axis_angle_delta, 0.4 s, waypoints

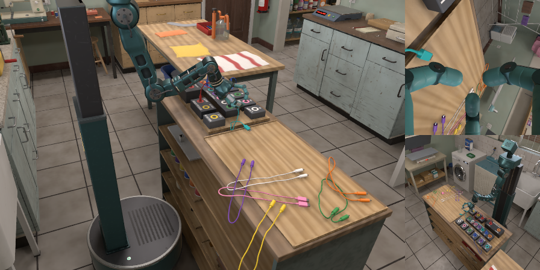R 547 -171 1015, 67 -54 -51, 15 -58 80, 28, tips 0 -22 137, 19 11 137, -19 11 137. Base. Camera -180 -1329 1717, 34 77 -54, 92 -40 1

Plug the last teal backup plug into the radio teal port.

position: -0.1 0.1 -2.2; rotation: 0.67 -0.03 -0.74 28.8; gripper: 2.8; thumb: 0.0 -0.1 0.0; index: 0.0 0.0 0.0; middle: 0.0 0.0 0.0
